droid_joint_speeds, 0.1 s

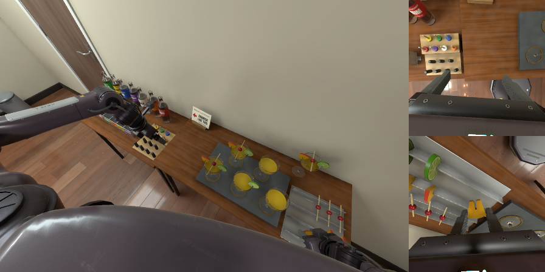R joints 41 89 -118 114 13 -23 65, 255 -390 84, 41 2 -91, -31 94 -12, 37. L joints 64 76 -81 106 -59 -10 89, 473 342 243, 27 -13 -96, -43 -90 0, 110. Torso joints 939. Base. Camera 125 17 820, 57 14 -81, 23 -97 0

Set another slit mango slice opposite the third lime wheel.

[-0.31, -0.35, -0.11, -0.15, 0.98, -0.40, 0.74, 0.67, 0.00, 0.00, 0.00, 0.00, 0.00, 0.00, 0.00, 0.00, 0.000, 0.000, 0.000, 0.00]
